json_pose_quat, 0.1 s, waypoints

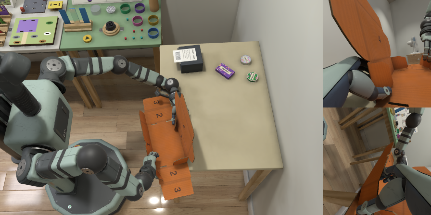R 477 -135 843, 33 7 -94, -15 99 2, 75, tips 13 -5 105, 17 83 106, 3 83 105, -10 84 102. L 582 76 827, -19 -85 -49, -66 48 -58, 35, tips 15 -15 105, 17 -63 106, 4 -62 105, -10 -57 102. Base. Camera 576 -541 2155, -5 47 -88, 100 -1 -5
{"right": {"position": [0.477, -0.135, 0.843], "rotation": [0.169, -0.073, 0.983, 0.023], "gripper": 0.075, "thumb": [0.013, -0.005, 0.105], "index": [0.017, 0.083, 0.106], "middle": [0.003, 0.083, 0.105], "ring": [-0.010, 0.084, 0.102]}, "left": {"position": [0.582, 0.076, 0.827], "rotation": [0.259, 0.268, -0.819, 0.436], "gripper": 0.035, "thumb": [0.015, -0.015, 0.105], "index": [0.017, -0.063, 0.106], "middle": [0.004, -0.062, 0.105], "ring": [-0.010, -0.057, 0.102]}, "base": [0.000, 0.000, 0.000]}

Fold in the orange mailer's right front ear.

{"right": {"position": [0.486, -0.121, 0.844], "rotation": [0.153, -0.184, 0.971, 0.004], "ring": [-0.010, 0.083, 0.102]}, "left": {"position": [0.579, 0.074, 0.819], "rotation": [0.270, 0.269, -0.818, 0.430], "gripper": 0.033, "thumb": [0.013, -0.016, 0.105], "index": [0.018, -0.061, 0.105]}, "base": [0.000, 0.000, 0.001]}
